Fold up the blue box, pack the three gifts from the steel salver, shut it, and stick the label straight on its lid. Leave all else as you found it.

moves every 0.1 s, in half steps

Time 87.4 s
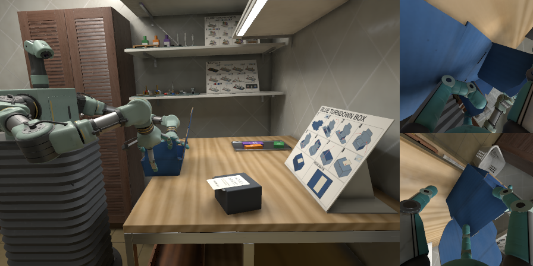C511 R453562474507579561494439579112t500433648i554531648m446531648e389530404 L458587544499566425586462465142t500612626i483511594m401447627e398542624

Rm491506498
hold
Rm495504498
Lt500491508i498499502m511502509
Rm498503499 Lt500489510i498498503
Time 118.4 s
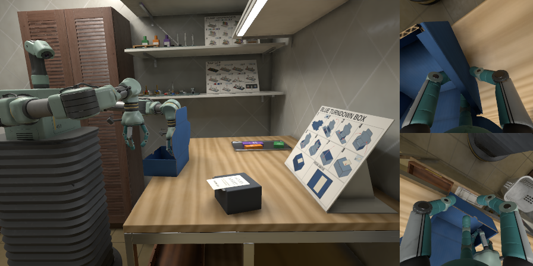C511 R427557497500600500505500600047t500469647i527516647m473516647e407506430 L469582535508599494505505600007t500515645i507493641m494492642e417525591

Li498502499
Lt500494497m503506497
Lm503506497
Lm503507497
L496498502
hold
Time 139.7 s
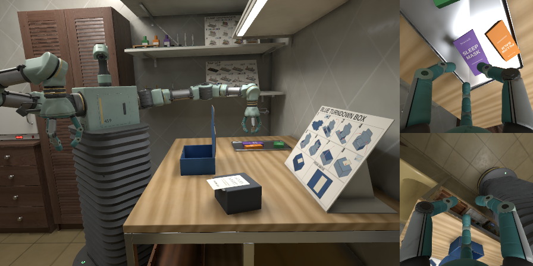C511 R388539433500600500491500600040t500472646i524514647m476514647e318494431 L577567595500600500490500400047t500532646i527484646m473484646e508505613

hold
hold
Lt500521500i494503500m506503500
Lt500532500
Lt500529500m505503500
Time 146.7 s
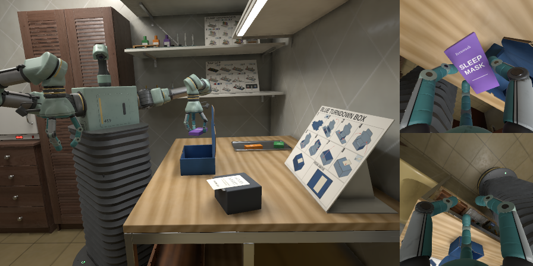C511 R388539433500600500491500600040t500472646i524514647m476514647e318494431 L491553549501600501592500461054t500554649i521486647m479486647e506499617

L486520360498472501500e523496350
L489528362498466501500
L493532365498458501500
L496540372498456501500
L499550382497458499500
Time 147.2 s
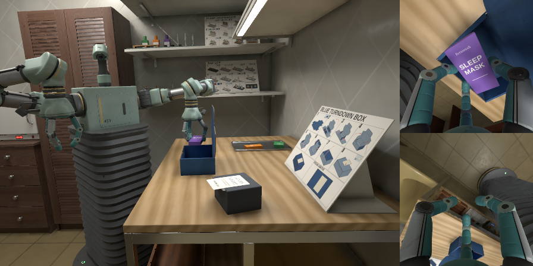C511 R387539433500600500491500600040t500472646i524514647m476514647e318494431 L489559521499600501599501484054t500554649i521486647m479486647e509500588

L501566412499468498500
L502580450
L504588482
L506588499
L506576504
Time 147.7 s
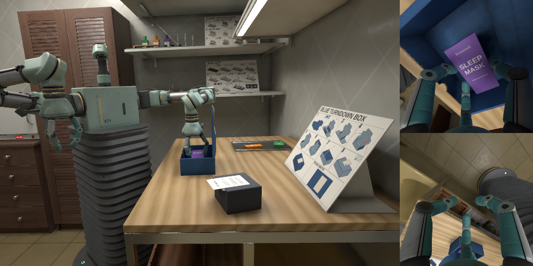C511 R387539433500600500491500600040t500472646i524514647m476514647e318494431 L490575509500600501600500498054t500554649i521486647m479486647e509510576

L504560504
L502536504
hold
hold
L499498503
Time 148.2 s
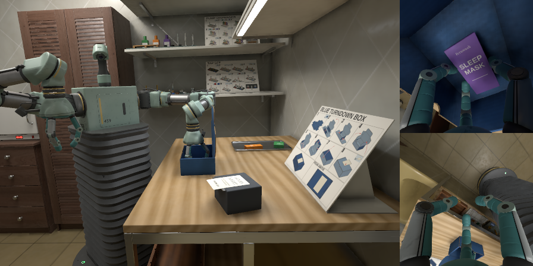C511 R387539433500600500491500600040t500472646i524514647m476514647e318494431 L490583509500600500600500498054t500554649i521486647m479486647e509515577

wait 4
L502498504
hold
hold
hold
Lt500502500
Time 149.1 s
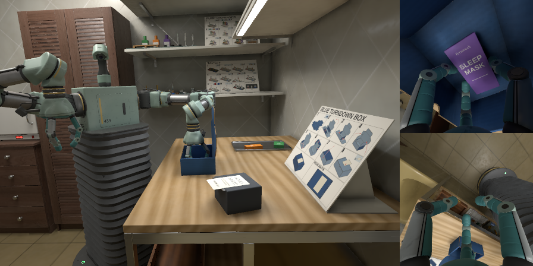C511 R387539433500600500491500600040t500472646i524514647m476514647e318494431 L491583509500600500600500498054t500554649i521486647m479486647e509516577

Lt500507499
Lt500507499
Lt500507499
Lt500507499
L499498503t500507499
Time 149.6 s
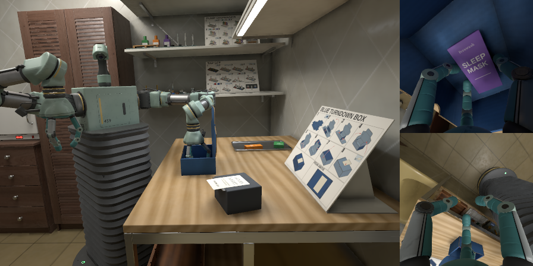C511 R387539433500600500491500600040t500472646i524514647m476514647e318494431 L491583509500600500600500498058t500565648i520490646m479491646e509516577

Lt500507499
Lt500506499
hold
Lt500501499
hold
Lt500499500
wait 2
L496472502t500496500
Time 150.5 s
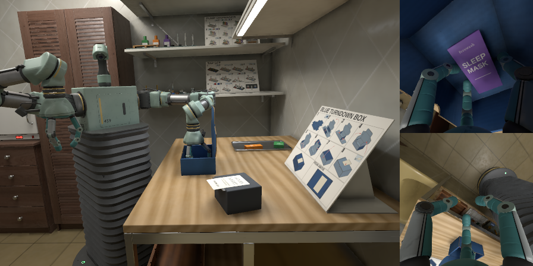C511 R387539433500600500491500600040t500472646i524514647m476514647e318494431 L491583509500600500600500498061t500571647i520490646m479491646e509516577

L492444502
L490410503
L491396509
L491402536503512501500
L492418569506524499500
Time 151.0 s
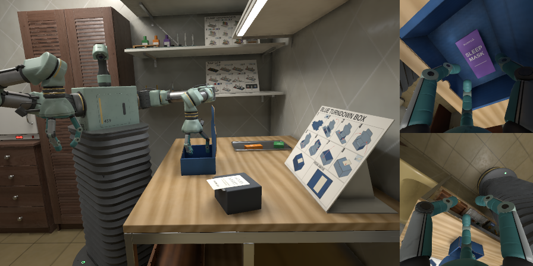C511 R387539433500600500491500600040t500472646i524514647m476514647e318494431 L489568510500600500600500497059t500567647i520490646m479491646e509506578

L490448606509538500500
L490474628511544499500
L489490640513550500500
L488496642513552500500
L490498641513552498500
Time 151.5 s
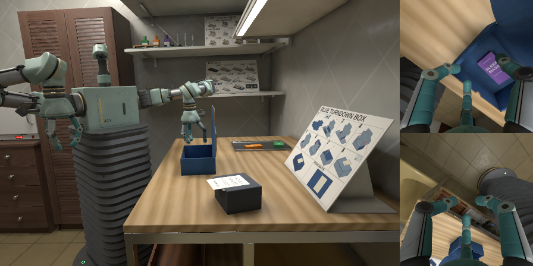C511 R387539433500600500491500600040t500472646i524514647m476514647e318494431 L487562535502600507594500467059t500567647i520490646m479491646e509500597

L495500641513550498500
L516504635511542499500
L541510627511534499500
L570514613508528498500
L591518597507528496500
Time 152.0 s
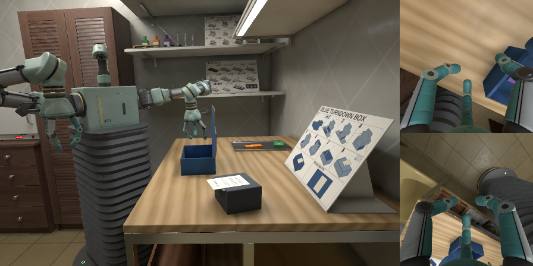C511 R387539433500600500491500600040t500472646i524514647m476514647e318494431 L492563561506599513581503442059t500567647i520490646m479491646e505501622

L613514573507536496500
L626510551510546493500
L634506536512554492500e490494521
L636502526511556490500
L638500521510556488500
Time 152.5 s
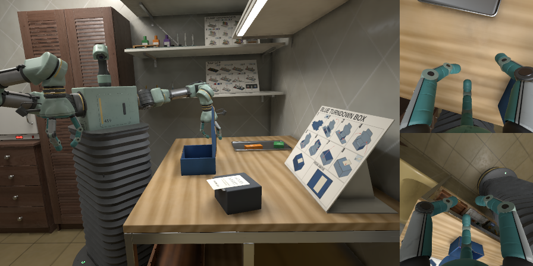C511 R388539433500600500491500600040t500472646i524514647m476514647e318494431 L517566573514598516560504420059t500567647i520490646m479491646e501502633

L638498516507556487500
L638496512507556487500
L639494509507556487500
L640494506506556486500
L639494504506556486500
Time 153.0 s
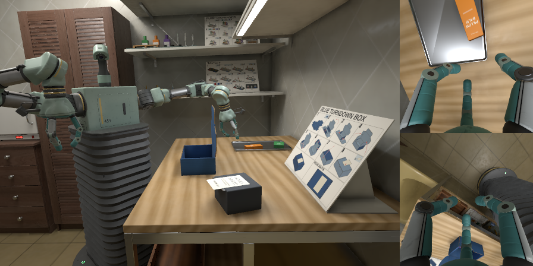C511 R388539433500600500491500600040t500472646i524514647m476514647e318494431 L546566575527595513526506403059t500567647i520490646m479491646e501502631

L639494504504556487500
L631492504504552487500
L594494504502538490500
L550494502
hold
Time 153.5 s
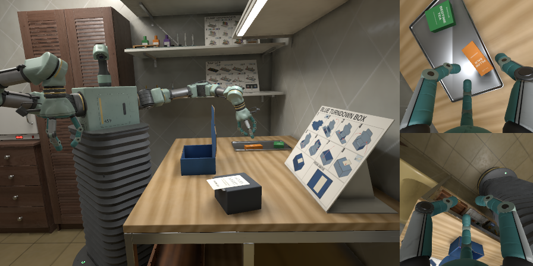C511 R388539433500600500491500600040t500472646i524514647m476514647e318494431 L570565576536593505495508400059t500567647i520490646m479491646e503502627

hold
hold
hold
hold
L497498499
L496498497
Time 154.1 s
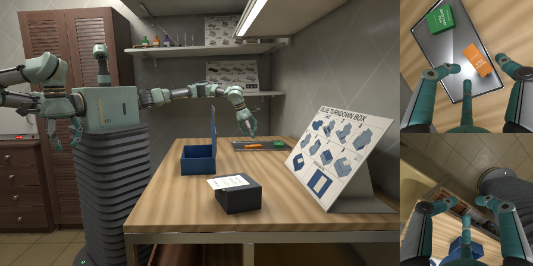C511 R388539433500600500491500600040t500472646i524514647m476514647e318494431 L571565576537593505494507400059t500567647i520490646m479491646e503502627

hold
hold
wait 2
Lt500491500i502497501m509503501
hold
hold
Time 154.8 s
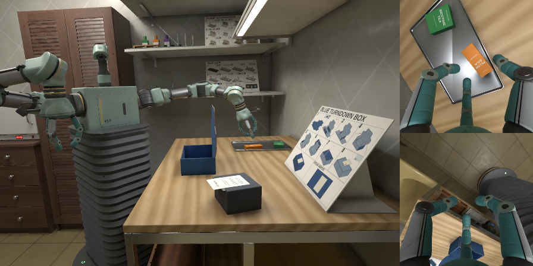C511 R388539433500600500491500600040t500472646i524514647m476514647e318494431 L570565575537593505494507400052t500561647i521489646m485492647e504502627

hold
hold
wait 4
L501520502
L505542502
L508558503502500499500
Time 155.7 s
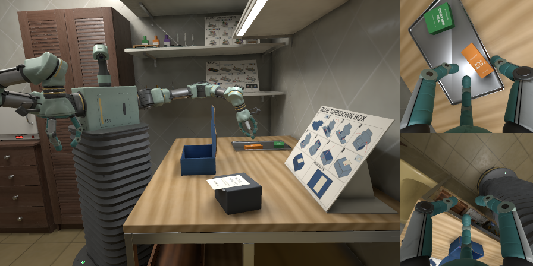C511 R388539433500600500491500600040t500472646i524514647m476514647e318494431 L571568575537593505494507400048t500558647i522488647m488494647e504503626

L510554502
L508544503
L505536502
L504532503
L503530501
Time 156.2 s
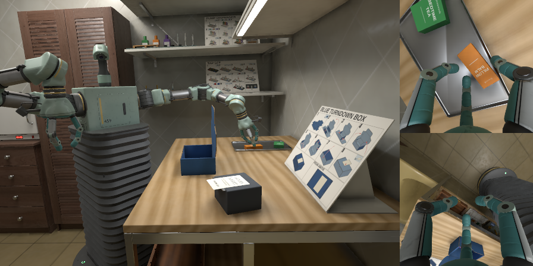C511 R388539433500600500491500600040t500472646i524514647m476514647e318494431 L573578576537593505494508400048t500558647i522488647m488494647e505507624

L503520501
hold
hold
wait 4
L499496503
hold
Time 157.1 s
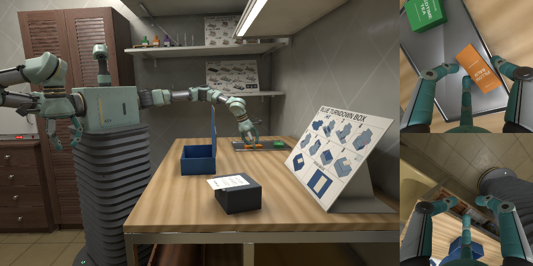C511 R388539433500600500491500600040t500472646i524514647m476514647e318494431 L573581576537593505494508401048t500558647i522488647m488494647e505508623

hold
L496496502
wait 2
Lt500492500
Lt500493500
Lt500494501
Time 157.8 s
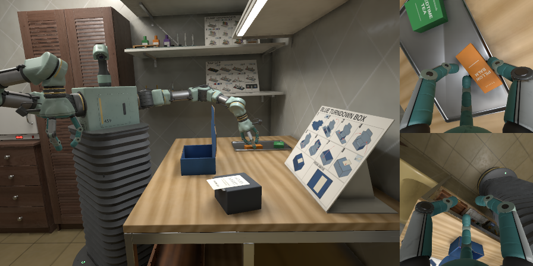C511 R388539433500600500491500600040t500472646i524514647m476514647e318494431 L573581576537593505494508400044t500552647i522488647m488494647e505508624

Lt500496501
Lt500496501
Lt500495501
Lt500495501
Lt500494500
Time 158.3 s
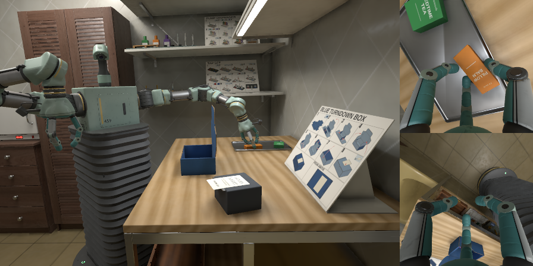C511 R388539433500600500491500600040t500472646i524514647m476514647e318494431 L573581576537593505494508400040t500546648i522488647m488493647e505508624

Lt500493500
Lt500492499m500500499
Lt500491499m499500500
Lt500491498m499502499
Lt500492499m500504499
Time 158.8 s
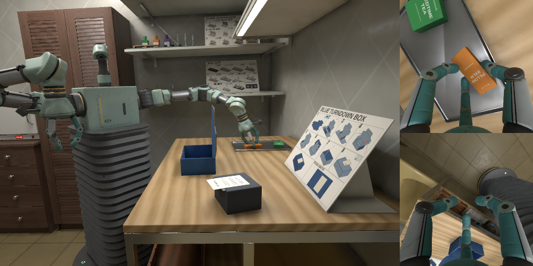C511 R388539433500600500491500600040t500472646i524514647m476514647e318494431 L573581576537593505494508400038t500540648i522488647m487489648e505508624

Lm502506498
L498480501e503488492
L498452501
L486422498
L464402496
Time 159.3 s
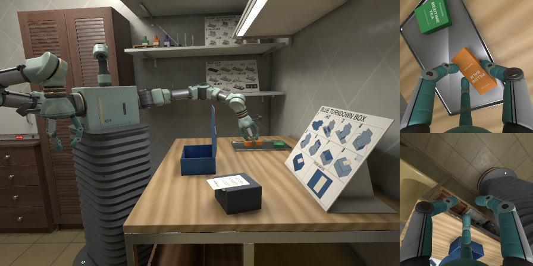C511 R388539433500600500491500600040t500472646i524514647m476514647e318494431 L573574576537593505494508400038t500539648i522488647m486489647e505506624

L438396493
L419396489
L405400489
L398402488
L395404488
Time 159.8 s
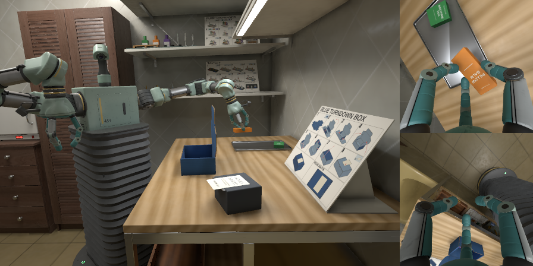C511 R388539433500600500491500600040t500472646i524514647m476514647e318494431 L556553573538592505494508400038t500539648i522488647m486489648e501499632

L393404487
L393404487
L394402488
L392408485e489452496
L388416478501502502500e490446489
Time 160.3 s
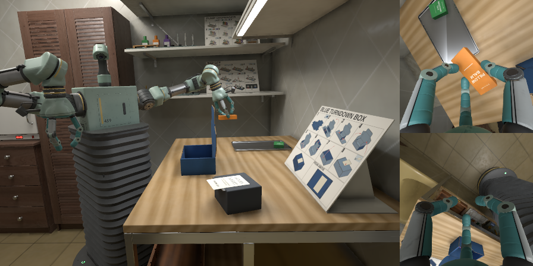C511 R388539433500600500491500600040t500472646i524514647m476514647e318494431 L535535571538592505494508400038t500539648i522488647m486489648e497493636

L385436466
L380458453501506502500
L376476444500506500500
L375486437498508501500
L377494434498508501500
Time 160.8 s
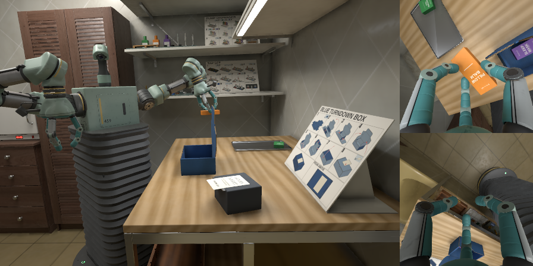C511 R388539433500600500491500600040t500472646i524514647m476514647e318494431 L510527560538592503490508401038t500539648i522488647m486489648e498483629

L384504428499508503500
L406522420
L440548407499506503500
L471570398
L489582394498504501500
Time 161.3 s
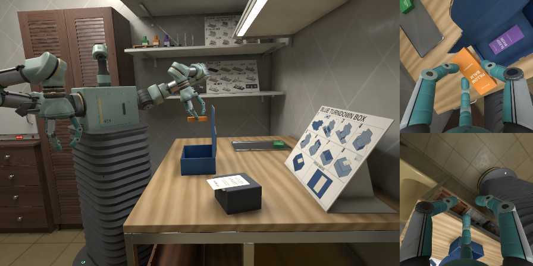C511 R387539433500600500491500600040t500472646i524514647m476514647e318494431 L496535542538593502486508401038t500539648i522488647m486489648e502478607

L497586392498504501500
L498586394
L502588396498506501500
L506590401497506499500
L510594417497506499500
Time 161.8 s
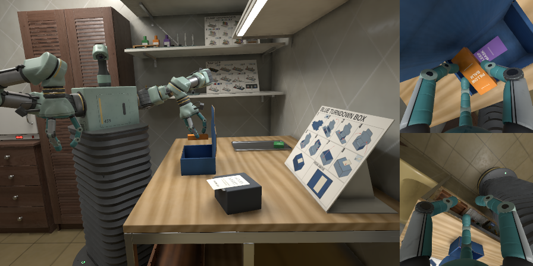C511 R387539433500600500491500600040t500472646i524514647m476514647e318494431 L496554520537593501483508402038t500539648i522488647m486489648e506486584

L508598440497506499500
L506596468
L503590487
L502576499
L499560503500500500500
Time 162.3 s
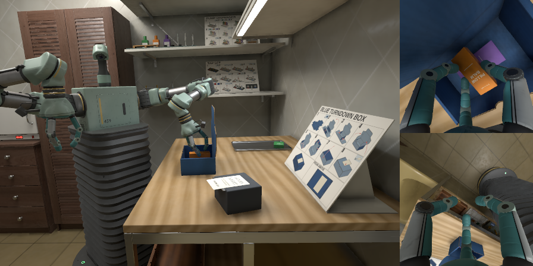C511 R387539433500600500491500600040t500472646i524514647m476514647e318494431 L497572514538593500481507402038t500539648i522488647m486489648e507499574

L499538503
L498518501
hold
hold
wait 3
L502498504
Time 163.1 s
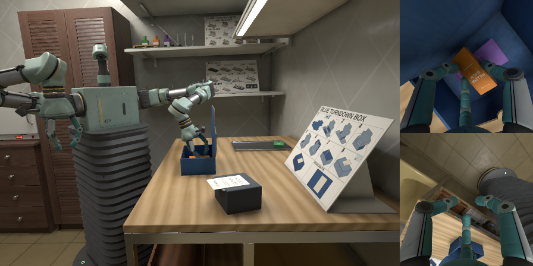C511 R387539433500600500491500600040t500472646i524514647m476514647e318494431 L497576514538593500481508402038t500539648i522488647m486489648e507502573

hold
hold
hold
hold
Lt500507501m502505499
hold
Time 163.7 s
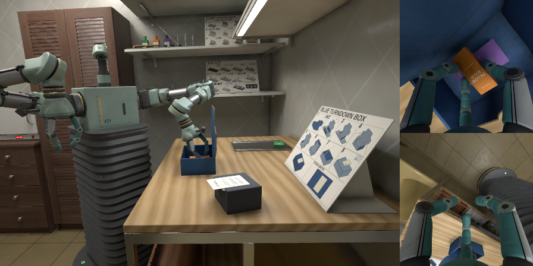C511 R387539433500600500491500600040t500472646i524514647m476514647e318494431 L497576514538593500481508402040t500543649i522488647m487491647e507502574

Lt500507501m502506499
Lt500507500m502505498
Lt500507500m503504498
hold
Lt500504499m501499500
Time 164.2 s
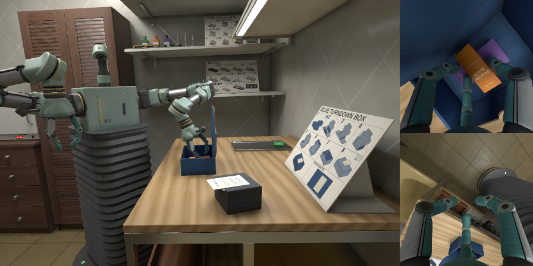C511 R387539433500600500491500600040t500472646i524514647m476514647e318494431 L497576514538593500481507402043t500553649i522488647m490496645e507502574

Lt500504499m499497501
hold
Lt500503499
Lt500501499
Lt500500499
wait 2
L500472504
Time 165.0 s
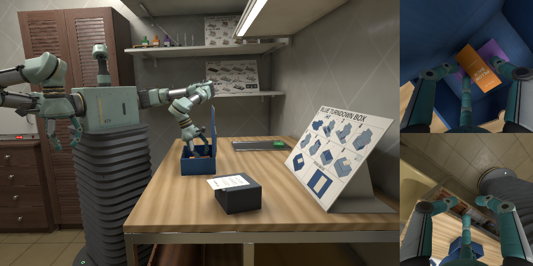C511 R387539433500600500491500600040t500472646i524514647m476514647e318494431 L497576514538593500481507402047t500556647i522488647m489494646e507502574

L499444507
L498408510
L494390519501502497500
L488384539501508493500
L481386565503512487500
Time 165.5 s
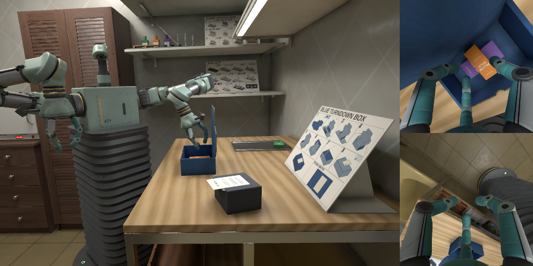C511 R387539433500600500491500600040t500472646i524514647m476514647e318494431 L497560516539592499480508402047t500556647i522488647m489494646e506491578

L481392588503516483500
L489398599504516480500
L516410604502516481500
L544420606503516483500
L566428606502514486500
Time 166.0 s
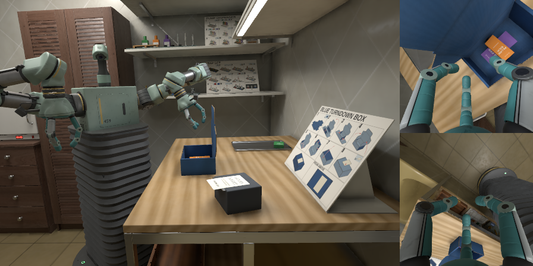C511 R387539433500600500491500600040t500472646i524514647m476514647e318494431 L497540535550587495470512405047t500556647i522488647m489494646e503478598

L578434606502514486500
L587444602502512486500
L596456597502512486500
L607474589502512486500
L615488583500512487500
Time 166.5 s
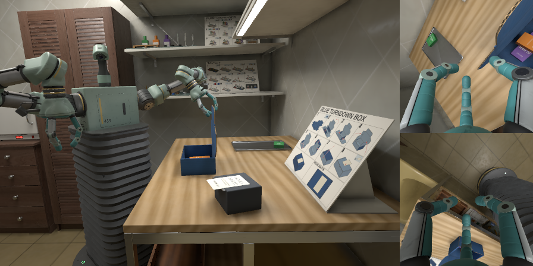C511 R387539433500600500491500600040t500472646i524514647m476514647e318494431 L516529555557582491463516409047t500556647i522488647m489494646e498483629

L620500579500510487500
L621504576500510487500
L623512572501510488500
L623520566501510488500
L623536555499508489500
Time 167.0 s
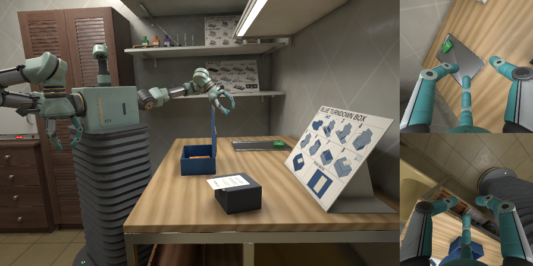C511 R388539433500600500491500600040t500472646i524514647m476514647e318494431 L541531570562577486457519412047t500556647i522488647m489494646e493500646

L624550543499508489500
L623560535500506491500
L623564530498506492500
L622564529498506492500
L622562529497508490500
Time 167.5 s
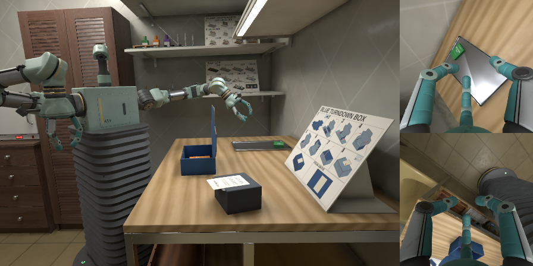C511 R388539433500600500491500600040t500472646i524514647m476514647e318494431 L567543577566573483454521414047t500556647i522488647m489494646e492507648

L622562529497508490500
L622564529498508492500
L623564526498506492500
L623564526498506492500
L622562524498506492500
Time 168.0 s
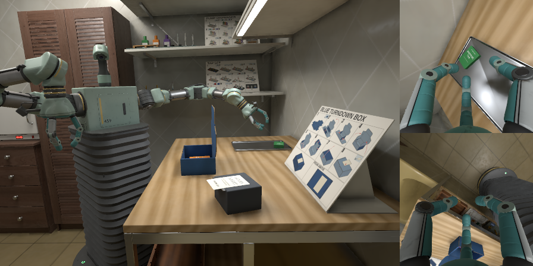C511 R388539433500600500491500600040t500472646i524514647m476514647e318494431 L593557583568570479451523416047t500556647i522488647m489494646e498507640

L616558522498506492500
L583540514
L546520506497502495500
hold
hold
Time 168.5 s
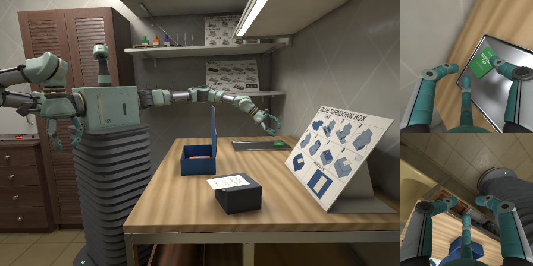C511 R388539433500600500491500600040t500472646i524514647m476514647e318494431 L609565587570567477450524417047t500556647i522488647m489494646e504510628

hold
hold
hold
hold
L496496496
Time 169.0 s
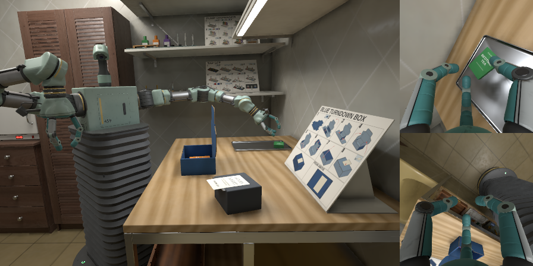C511 R388539433500600500491500600040t500472646i524514647m476514647e318494431 L609565587571567476450524417047t500556647i522488647m489494646e504510628

L493496495
hold
hold
hold
hold
Lt500510501i511494500m490494499
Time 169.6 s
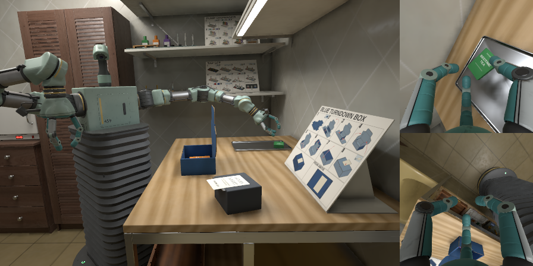C511 R388539433500600500491500600040t500472646i524514647m476514647e318494431 L608565586571567476450524417047t500557647i522488647m488493646e504510628

Lt500506502
Lt500506502m489494500
Lt500506501m486492501
Lt500508500m488493501
Lt500509500
